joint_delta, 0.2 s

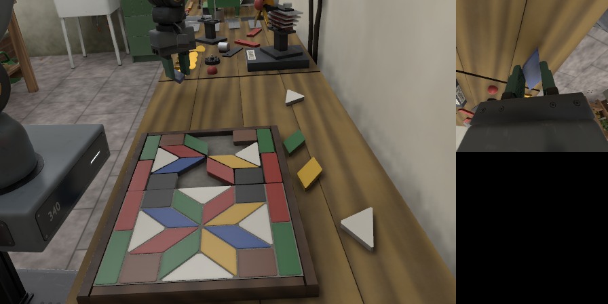R joints -60 30 100 -1 50 -67, 298 406 55, 2 0 -100, -79 -61 -1, 30. Torso joints 329. Camera 540 -528 365, -12 86 -50, 99 10 -6

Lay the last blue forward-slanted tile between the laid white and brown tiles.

R538468547487490565494
